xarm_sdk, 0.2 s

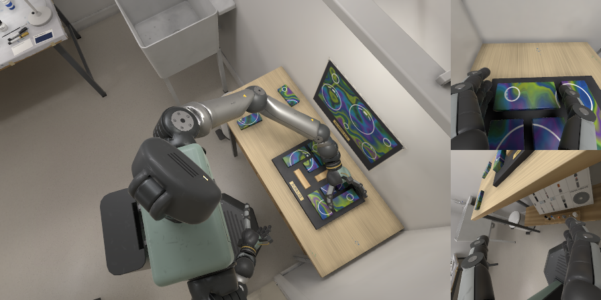R 240 -18 -2, 44 72 -53, 33 -68 -65, 126, tips 0 -75 145, 23 74 147, 0 74 147, -23 74 147. L 611 -51 50, 14 -83 -54, -99 -14 -5, 118, tips 0 69 145, 23 -67 147, 0 -67 147, -23 -67 147. Base. Camera 184 -127 1221, 1 34 -94, 96 -27 -9
right.set_servo_cartesian([239.7, -18.0, -2.0, -129.0, -32.6, -7.9])
right.set_gripper_position(850)
right.move_thumb(0.0, -75.3, 145.1)
right.move_index(23.0, 73.6, 146.7)
right.move_middle(0.0, 73.6, 146.7)
right.move_ring(-23.0, 73.6, 146.7)
left.set_servo_cartesian([610.9, -51.4, 50.0, -174.4, -57.4, -86.9])
left.set_gripper_position(795)
left.move_thumb(0.0, 68.6, 145.3)
left.move_index(23.0, -67.0, 146.6)
left.move_middle(0.0, -67.1, 146.5)
left.move_ring(-23.0, -67.2, 146.7)
base.move(0.0, 0.0, 0.0)

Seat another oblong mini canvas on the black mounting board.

right.set_servo_cartesian([240.0, -18.3, -2.0, -129.1, -32.6, -7.9])
left.set_servo_cartesian([610.6, -51.1, 53.4, -174.1, -57.2, -87.3])
left.set_gripper_position(798)
left.move_thumb(0.0, 69.1, 144.8)
left.move_index(23.0, -66.1, 146.6)
left.move_middle(0.0, -66.8, 146.6)
left.move_ring(-23.0, -67.4, 146.3)
base.move(0.1, 0.0, 0.0)
